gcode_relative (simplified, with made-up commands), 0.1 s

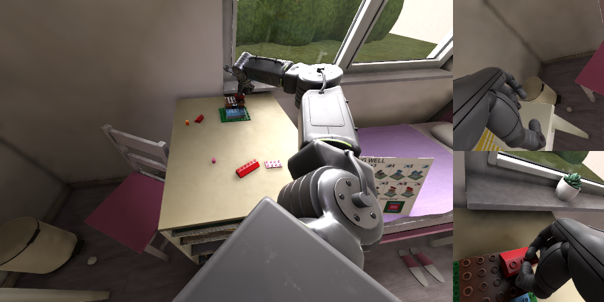R 565 -616 923, 25 7 -97, 15 -99 -3, 2, tips 14 27 89, 16 44 89, 5 37 53, -8 36 48, -18 35 43. L 500 380 987, 0 -1 -100, -100 -10 0, 22, tips 14 -16 90, 13 -63 92, 5 -37 63, -8 -34 55, -18 -33 50. Base. Head -45 48. Camera 104 -51 1294, 48 -48 -73, -71 -71 0

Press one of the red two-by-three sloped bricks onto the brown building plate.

T1 G91 G1 X-0.3 Y0.2 Z2.7 A-1.7 B0.2 C-0.1 S0.0
T2 G91 G1 X0.4 Y-0.2 Z-0.2 A0.0 B0.0 C0.0 S22.3
